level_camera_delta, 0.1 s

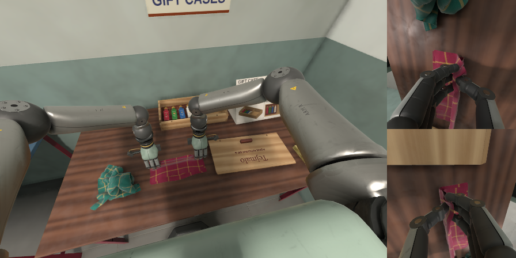R 32 668 370, 4 97 -22, 20 -23 -95, 0, tips 0 -13 145, 23 -2 144, 0 4 148, -23 -3 146. L -200 673 317, 5 97 -23, -21 23 95, 0, tips 0 14 144, 23 5 144, 0 -3 147, -23 4 145. Base. Head -12 50. Camera 1538, 0 77 64, 100 0 0

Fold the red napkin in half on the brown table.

R495519528495500499501t500514494i500500500m500489495r500496498 L494519527495500499500t500490496i500500500m500510495r500503498 B500500500
